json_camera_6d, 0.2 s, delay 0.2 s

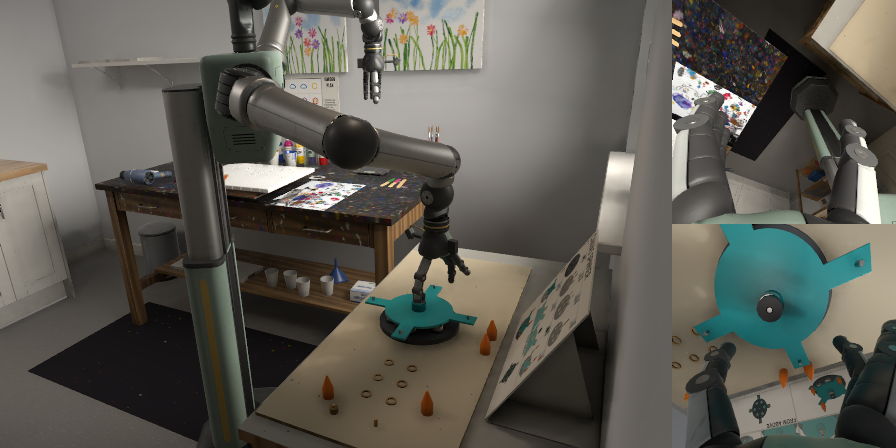R 242 151 1239, 5 94 33, 73 -26 63, 115, tips 0 -68 146, 23 102 129, 0 65 147, -23 101 131. L 133 -444 1779, 5 94 33, 2 33 -94, 126, tips 0 76 145, 23 -74 147, 0 -74 147, -23 -74 147. Base. Camera 1491, -5 -94 -33
{"right": {"position": [0.242, 0.151, 1.239], "rotation": [-0.677, -0.212, 0.705, 0.735, -0.260, 0.627], "gripper": 0.115, "thumb": [0.000, -0.068, 0.146], "index": [0.023, 0.102, 0.129], "middle": [0.000, 0.065, 0.147], "ring": [-0.023, 0.101, 0.131]}, "left": {"position": [0.133, -0.444, 1.779], "rotation": [0.999, -0.054, 0.001, 0.019, 0.333, -0.943], "gripper": 0.126, "thumb": [0.000, 0.076, 0.145], "index": [0.023, -0.074, 0.147], "middle": [0.000, -0.074, 0.147], "ring": [-0.023, -0.074, 0.147]}, "base": [0.000, 0.000, 0.000]}

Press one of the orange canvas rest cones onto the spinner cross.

{"right": {"position": [0.298, 0.162, 1.212], "rotation": [-0.865, -0.122, 0.486, 0.498, -0.319, 0.806], "gripper": 0.088, "thumb": [0.000, -0.056, 0.146], "index": [0.023, 0.103, 0.130], "middle": [0.000, 0.048, 0.147], "ring": [-0.023, 0.103, 0.129]}, "left": {"position": [0.133, -0.444, 1.778], "rotation": [0.999, -0.053, 0.002, 0.019, 0.334, -0.942], "gripper": 0.126, "thumb": [0.000, 0.076, 0.145], "index": [0.023, -0.074, 0.147], "middle": [0.000, -0.074, 0.147], "ring": [-0.023, -0.074, 0.147]}, "base": [0.000, 0.000, 0.000]}
